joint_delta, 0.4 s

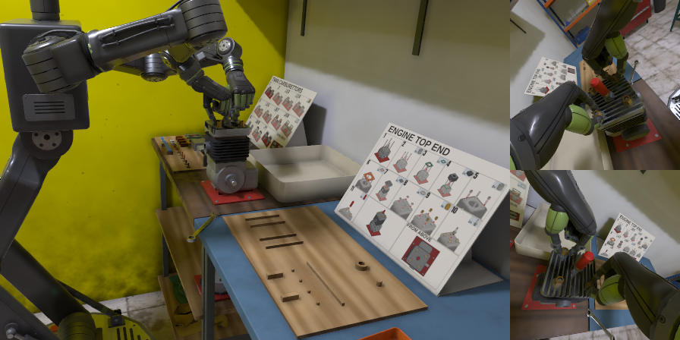R joints 110 17 -110 117 64 -88 125, 453 -32 241, 8 3 -100, 93 -36 7, 1, tips 16 35 124, 16 58 126, 7 44 64, -10 41 57, -22 42 51. L joints 72 26 -60 78 97 -77 -38, 524 39 236, -5 -7 -100, -9 99 -6, 0, tips 16 -36 124, 17 -59 126, 7 -44 64, -10 -41 57, -21 -41 52. Torso joints 468. Base. Camera 103 -1226 559, 34 87 -35, 94 -35 4

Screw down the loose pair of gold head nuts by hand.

R482432520424589385642499t501511497i503486496m500501499r500502499l500500500 L523436506369564386285499t500489497i502514495m500499498r499500499l500499499 B500500500
